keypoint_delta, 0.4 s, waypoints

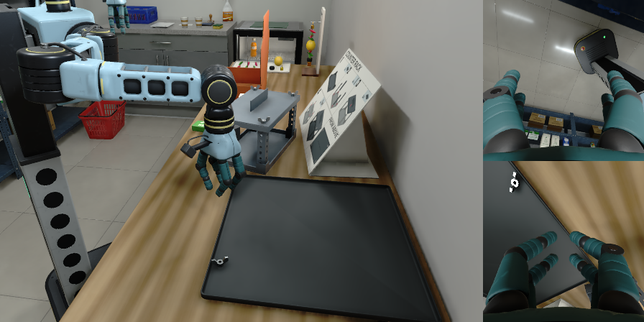R -45 426 661, -1 100 2, -71 -2 71, 16, tips 19 -16 131, 19 16 131, -19 16 131, -19 -16 131. L -468 230 1469, 0 100 0, 14 0 -99, 112, tips 19 66 131, 19 -66 131, -19 -66 131, -19 66 131. Base. Camera 1404, 0 49 87, 100 0 0

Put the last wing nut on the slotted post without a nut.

R516552380490500482516502508t500500500i500500500m500500500r500499500 L500500499501500501501501501 B500500500
